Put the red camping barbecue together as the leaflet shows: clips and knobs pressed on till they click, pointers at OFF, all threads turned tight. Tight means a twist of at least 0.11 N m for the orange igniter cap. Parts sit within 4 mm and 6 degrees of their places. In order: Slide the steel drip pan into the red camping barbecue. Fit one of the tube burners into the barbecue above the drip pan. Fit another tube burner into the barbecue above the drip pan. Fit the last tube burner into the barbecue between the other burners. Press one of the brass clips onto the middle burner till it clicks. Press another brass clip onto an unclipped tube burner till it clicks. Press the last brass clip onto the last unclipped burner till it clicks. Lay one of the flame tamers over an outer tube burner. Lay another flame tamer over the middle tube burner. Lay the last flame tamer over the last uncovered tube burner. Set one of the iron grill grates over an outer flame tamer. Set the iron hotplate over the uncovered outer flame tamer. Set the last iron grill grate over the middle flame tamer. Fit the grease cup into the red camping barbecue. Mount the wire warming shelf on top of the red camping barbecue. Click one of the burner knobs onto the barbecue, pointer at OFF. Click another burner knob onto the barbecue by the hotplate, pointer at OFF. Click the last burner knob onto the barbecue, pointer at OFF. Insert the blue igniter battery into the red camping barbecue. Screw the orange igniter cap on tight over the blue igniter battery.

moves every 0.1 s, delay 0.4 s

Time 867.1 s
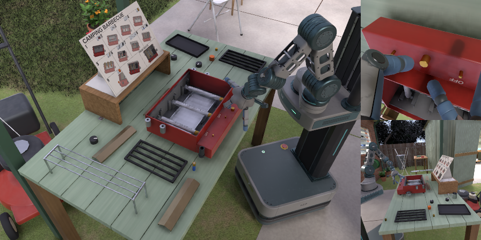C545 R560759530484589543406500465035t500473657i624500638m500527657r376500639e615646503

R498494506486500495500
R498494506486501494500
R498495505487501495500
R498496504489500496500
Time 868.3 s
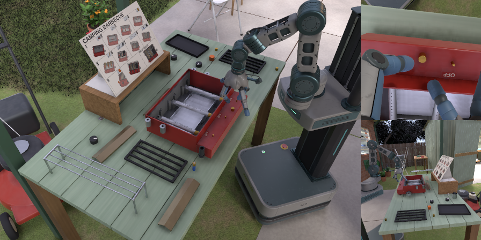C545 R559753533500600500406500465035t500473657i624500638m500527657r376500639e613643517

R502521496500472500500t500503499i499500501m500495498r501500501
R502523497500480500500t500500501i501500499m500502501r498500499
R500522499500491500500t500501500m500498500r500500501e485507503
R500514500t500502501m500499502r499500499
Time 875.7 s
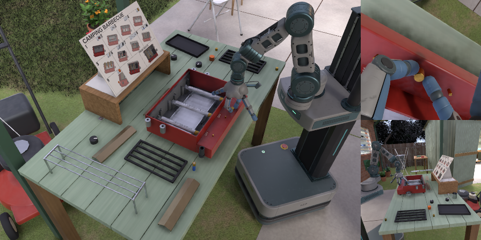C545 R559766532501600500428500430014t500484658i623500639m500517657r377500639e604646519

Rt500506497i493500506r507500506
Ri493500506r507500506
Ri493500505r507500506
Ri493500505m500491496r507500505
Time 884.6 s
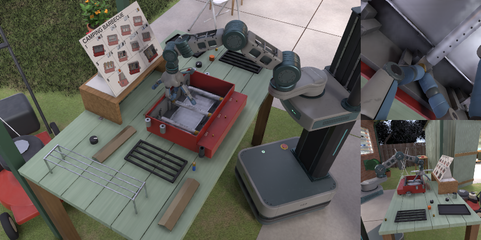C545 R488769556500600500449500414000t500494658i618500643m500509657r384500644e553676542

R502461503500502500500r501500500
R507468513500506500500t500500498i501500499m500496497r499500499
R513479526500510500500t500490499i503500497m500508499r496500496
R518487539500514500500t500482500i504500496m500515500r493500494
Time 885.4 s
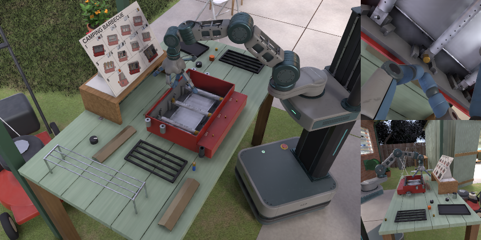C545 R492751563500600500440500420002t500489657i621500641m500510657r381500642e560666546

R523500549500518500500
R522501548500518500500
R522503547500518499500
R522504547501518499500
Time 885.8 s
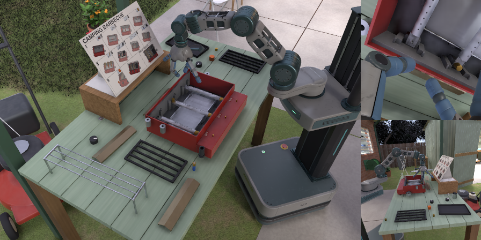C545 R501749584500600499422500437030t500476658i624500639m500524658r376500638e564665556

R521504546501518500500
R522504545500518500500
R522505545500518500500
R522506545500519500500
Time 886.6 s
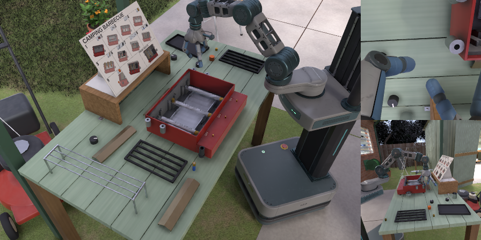C545 R519752624500600499401500486030t500475658i624500639m500524658r376500638e569668578

R523511545501518500500
R523512545501518500500
R524514546500518500500
R525515546500517501500
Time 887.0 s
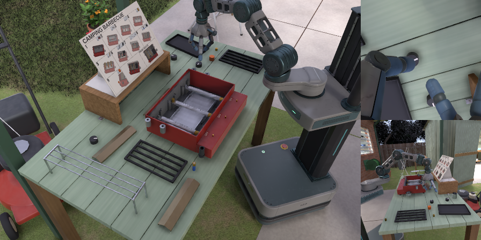C545 R528755644501600499401501514030t500475658i624500639m500524658r376500638e572673591

R525516545501517501500
R525518544501516500500
R525520543501515500500
R524521540500515501500
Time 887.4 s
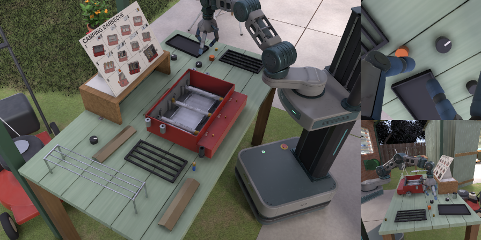C545 R538761664501600499408501540030t500475658i624500639m500524658r376500638e575681606

R522521534500514501500
R514521521501509500500
R505518508
R499510500
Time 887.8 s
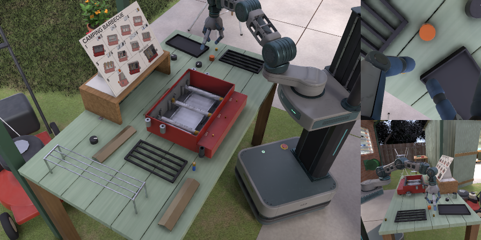C545 R548769683500600500420501560030t500475658i624500639m500524658r376500638e581691621

R500503500
hold
hold
R501511499t500501500m500499500
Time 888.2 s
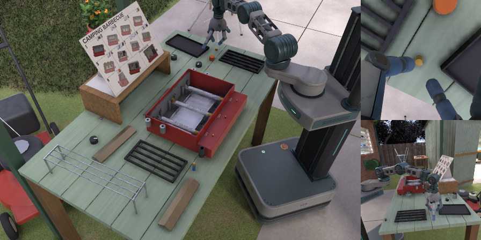C545 R553777690500600500427500568030t500475658i624500639m500524658r376500638e583696626

R502522499t500504498i499500501m500494497r502500502
R502526499499501500500t500501500i500500499m500499500r499500500
R501522500t500503499i499500500m500495498r501500501
R501512500t500505498i496500504m500493497r506500505
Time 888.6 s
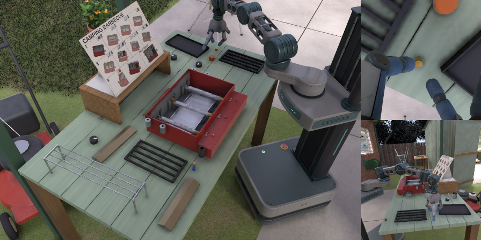C545 R553778690500600500427500568030t500476658i624500639m500524658r376500638e583697626

R500504500i493500505m500492497
Rt500498501i502500499m500503502r498500498
Rt500500502m500501503
Rm500501503
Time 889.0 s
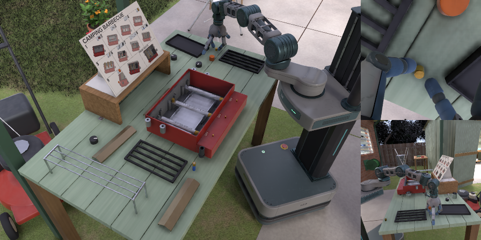C545 R554787690500600499428501569024t500478657i623500639m500521656r377500639e583701628

Rt500503501m500497501
Rt500504500m500496500
Rt500505500m500495500
Rt500505500m500495500
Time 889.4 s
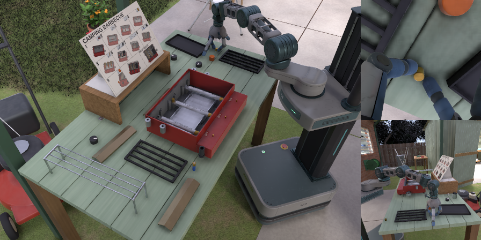C545 R554788690500600499428501569020t500480657i623500639m500519657r377500639e583701628

Rt500501499m500497498
Rt500504497i498500502m500492495r504500503
Rt500505496i493500506m500490494r507500506
Ri493500506m500491495
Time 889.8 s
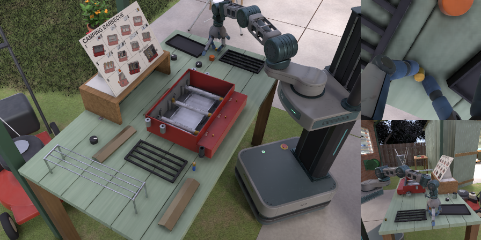C545 R553787690500600499428501569013t500484658i624500638m500516658r376500638e583701628

Rt500506497i493500506m500492496r507500505
Rt500506498i493500505r507500505
Ri493500505r507500505
R500497500i493500505r507500505
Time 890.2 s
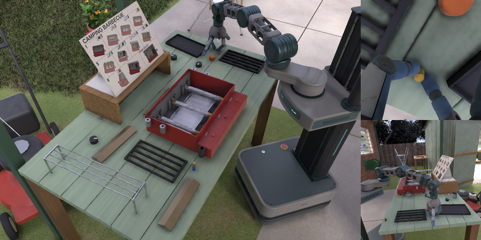C545 R553788690500600499428501569011t500484657i621500641m500514657r380500642e583701628

R500486500500499500500i493500505r507500505e500495496
R498474498500497500500i493500505r507500504
R492464490500491500500i494500504r507500504
R485460480500485500500i497500502r508500504
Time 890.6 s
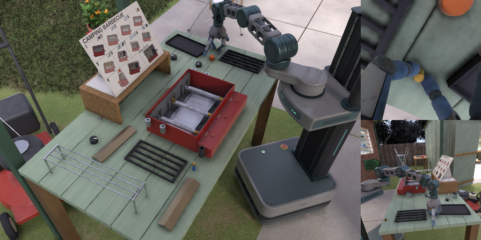C545 R554787690500600499428501569010t500485657i613500647m500514657r388500647e583701628

R480461470500481500500i500500499r507500504
R479466464500480500500
R480471462500480500500i500500499r504500502
R480474462500480500500i495500503r502500501
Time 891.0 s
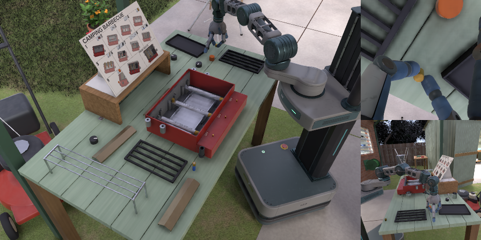C545 R551776687500600500422500562010t500485657i605500653m500514657r396500652e581693623

R480477461500480499500i492500504
R481479461499481499500e491483469
R482481461499481500500e493486470
R483483461500480500500e494484470
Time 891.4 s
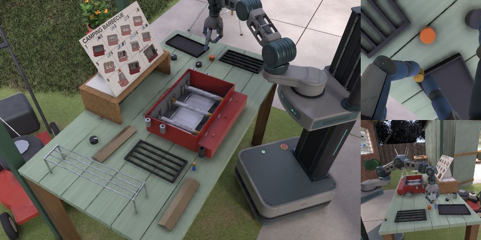C545 R543762672499600500407499536010t500485657i605500652m500514657r402500656e577680609

R482485460500480500500
R482487460500480499500
R483489460500480499500
R483490459499481500500
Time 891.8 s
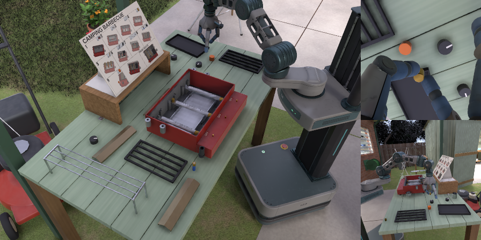C545 R535753655499600500400499508010t500485657i598500656m500514657r403500656e575672595

R482491459499481500500
R482493459500481500500
R481495457500480500500
R482497456500480499500
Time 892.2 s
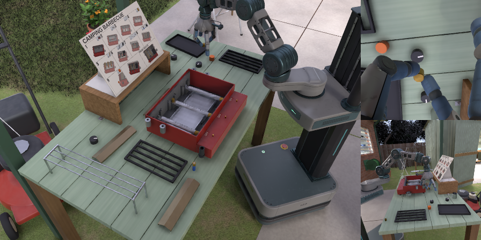C545 R528748638500600500402500478010t500485657i597500656m500514657r403500656e573666582

R481500456499480499500
R480503454499481500500
R479506452500481500500
R479509451500480500500
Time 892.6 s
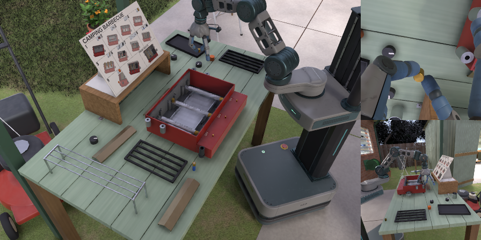C545 R521745620500600500413500451010t500485657i597500656m500514657r403500656e572662570

R478515452500481500500e490505475
R480521457500483500500e489508478
R486528470500488500500e489510487
R493533486500493500500e490511496
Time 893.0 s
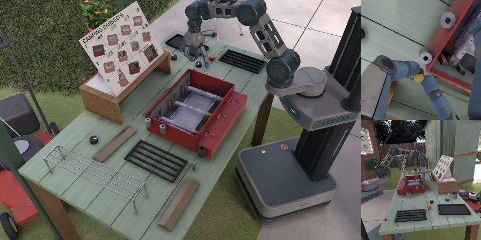C545 R513747600500600500431500428010t500485657i597500656m500514657r403500656e569661560

R498531496500497501500e492511501
R500524499
R501513500
hold
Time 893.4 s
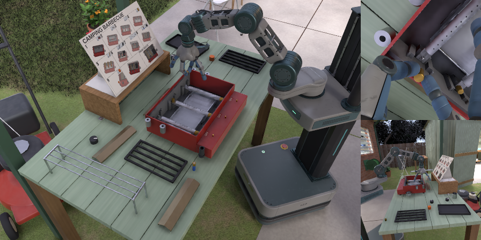C545 R506757584501600500448501415010t500485657i597500656m500514657r403500656e564665553

R500500501
hold
R500501500
R500506500
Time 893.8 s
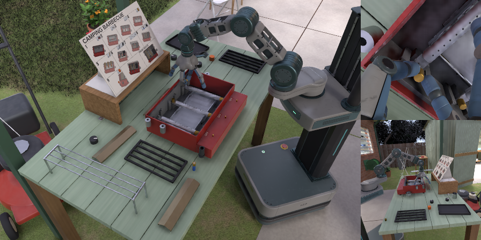C545 R506765583500600500449500414010t500485657i597500656m500514657r403500656e563667554

R499510500499500499500
R499510501
R500507501
hold
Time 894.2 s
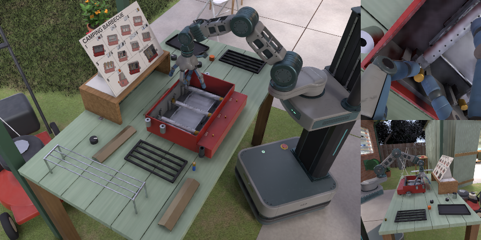C545 R506766584500600500449500414010t500485657i597500656m500514657r403500656e563668554

R500502499
hold
hold
Rt500503499m500494498
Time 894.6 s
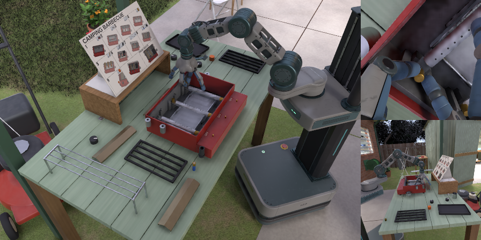C545 R505770584501600499449500414010t500485657i597500656m500515657r403500656e561670555

Rt500501499m500498499
Rt500499500m500501500
Rt500497500m500503500
Rt500495500m500505500
hold
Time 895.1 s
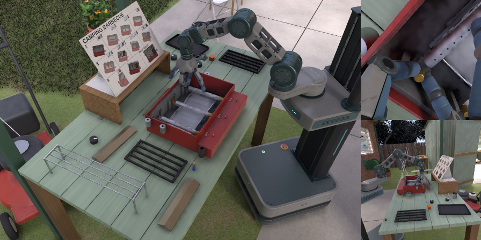C545 R505770584501600499449500414011t500485657i597500656m500515657r403500656e561670555

Rt500496500m500505500
Rt500496501
Rm500504501
Rt500497501m500504501
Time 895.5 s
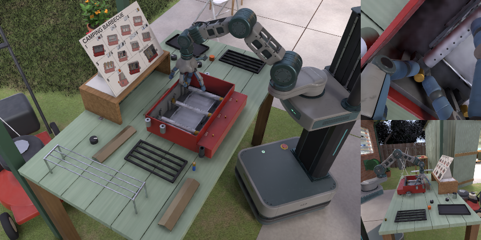C545 R505770583501600499449500414015t500483657i597500656m500517657r403500656e561670555

hold
hold
R498496502
R497491502t500502501i527500482m500498501r473500482
R497490502t500503501
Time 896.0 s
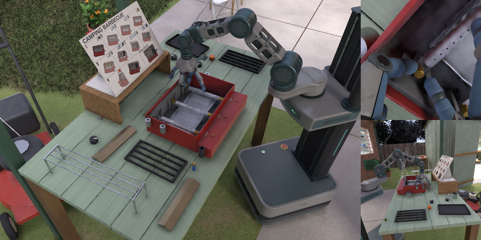C545 R505770583501600499449500414022t500480657i597500656m500521657r403500656e561670555

R498492501t500505500m500496500
R500496500t500504500m500495500
Rt500511494i500500499m500484492r500500499
R500500500t500501500i501500499m500497500r499500499
Rt500507497i497500502m500490495r502500502
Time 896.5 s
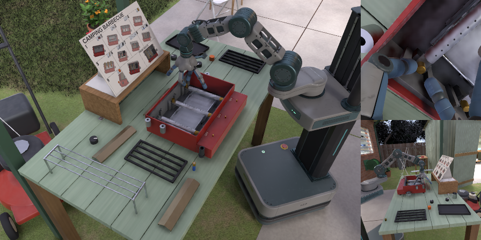C545 R504766584501600499449500414020t500481658i619500642m500520658r381500643e562669555

Rt500499503i502500499m500502504r498500499
Rt500502502m500500503
Rt500501502m500501503
Rt500504500m500497501
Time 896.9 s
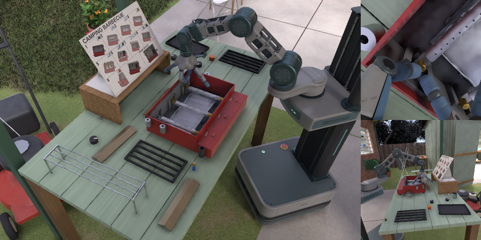C545 R504766584501600499449500414004t500488655i623500639m500511655r377500639e562668555

Rt500505500m500495500
R500501500t500503499m500497499
R500508500t500512493i497500502m500481488r502500502
R500516500t500517489i493500506m500475483r507500506
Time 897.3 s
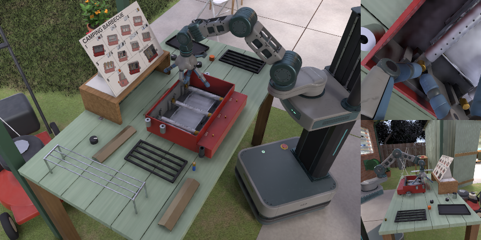C545 R504766584501600499449500414002t500490658i624500638m500511657r376500638e562668555

R500520500t500510495m500484491r507500506
R500519500t500503499i493500505m500495497r507500506
R500520500t500504499i493500505m500492497r507500505
R499519500i493500505r504500503
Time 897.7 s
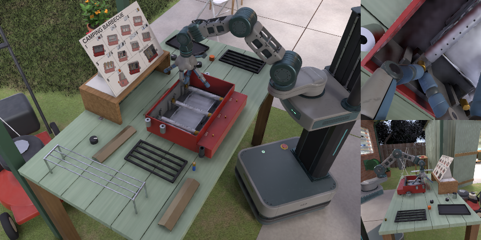C545 R504768584501600499449500414000t500494657i623500639m500507657r377500639e561670556

R499511499t500503499i497500503m500490495r500500499
R499504499t500504499i500500501m500489495r500500499
R499503499t500505498i502500499m500487494
Rt500506497i503500498m500486493
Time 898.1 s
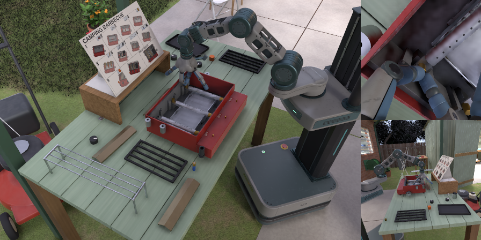C545 R505769584500600500449500414000t500495655i615500646m500510658r386500646e560670556

Rt500507496i505500496m500485492
Rt500508496i504500497m500485491r500500501
R500501500t500509495m500483490
R500491500m500482489r501500501
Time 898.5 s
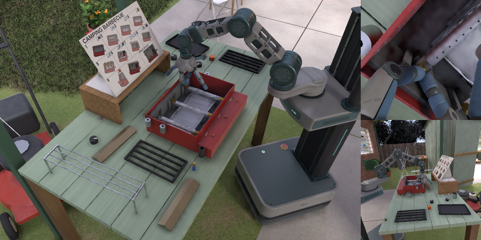C545 R504769584501600500449500414000t500495657i614500647m500508658r386500646e561670556

R500478500t500510494r502500501
R501465500i499500500m500481488r502500501
R504461501t500511493
R517469506500503500500t500504496i501500499m500489492r497500498
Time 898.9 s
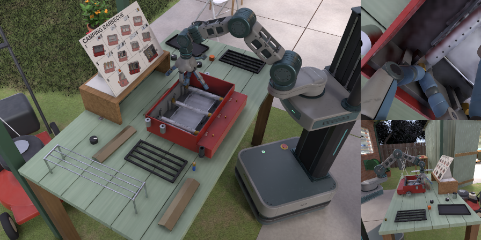C545 R504768584501600499449500414000t500494657i618500644m500508658r386500647e561669556

R532481511500506500500t500491500i505500496m500505498r492500494
R543491515500509500500t500483501i507500494m500516500r490500492e526485496
R548497517500511499500t500483501m500517501r491500493
R550501518500512499500r494500495
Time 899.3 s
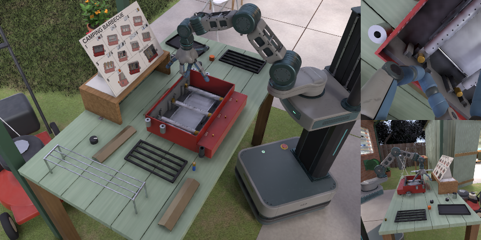C545 R507754585500600500448500415000t500494656i617500644m500508657r388500647e567662554

R551504519500513499500
R550505519500514499500
R550506518500514499500
R550507518500515499500
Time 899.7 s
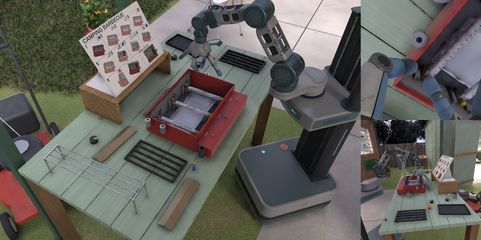C545 R527751592500600500436500424026t500477657i623500639m500522657r377500639e579655553

R550508518500516500500
R550508519500516500500
R550509519500516499500
R549510519500516499500
